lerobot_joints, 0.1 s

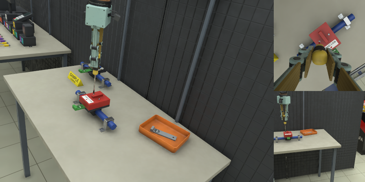R joints 10 43 75 0 62 27, 925 -162 274, 0 0 -100, -61 -79 0, 32. Torso joints 157. Base. Camera 526 -1027 651, 54 70 -47, 83 -53 16
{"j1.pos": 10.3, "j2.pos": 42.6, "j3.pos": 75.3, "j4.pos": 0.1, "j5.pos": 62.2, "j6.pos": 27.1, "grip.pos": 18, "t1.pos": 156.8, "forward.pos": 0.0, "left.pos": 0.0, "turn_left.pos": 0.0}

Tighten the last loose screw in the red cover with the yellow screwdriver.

{"j1.pos": 10.3, "j2.pos": 42.7, "j3.pos": 75.1, "j4.pos": 0.1, "j5.pos": 62.3, "j6.pos": 6.1, "grip.pos": 13, "t1.pos": 156.8, "forward.pos": 0.0, "left.pos": -0.1, "turn_left.pos": 0.0}
